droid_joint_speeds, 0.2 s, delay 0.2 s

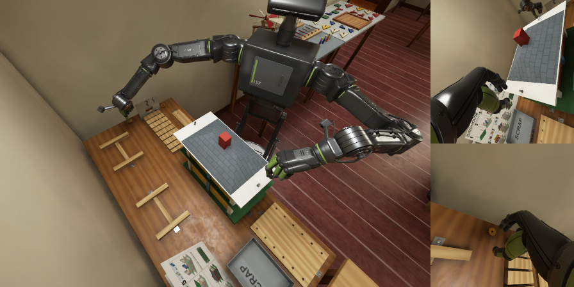R joints 80 61 -121 48 79 -74 122, 394 -684 81, 1 0 -100, -59 -81 -1, 46, tips 15 16 124, 24 77 125, 6 78 125, -10 40 66, -22 39 59. L joints 87 57 -67 103 102 -63 -27, 510 178 386, 25 -8 -96, -36 92 -17, 21, tips 15 -29 124, 24 -64 126, 7 -65 125, -10 -41 66, -22 -39 60. Torso joints 457. Base. Camera 851 114 939, -52 -24 -82, -47 88 4

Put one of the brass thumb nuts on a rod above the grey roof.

[-0.22, -0.05, 0.06, -0.27, 0.11, 0.16, -0.15, 0.51, 0.000, 0.000, 0.000, 0.000, 0.000, 0.000, 0.000, 0.000, 0.000, 0.000, 0.000, 0.000, 0.000, 0.000, 0.000, 0.00, 0.00, 0.00, 0.00, 0.00, 0.00, -0.01, 0.78, 0.000, 0.000, 0.000, 0.000, 0.000, 0.000, 0.000, 0.000, 0.000, 0.000, 0.000, 0.000, 0.000, 0.000, 0.000, 0.000, 0.000, 0.000, 0.00]
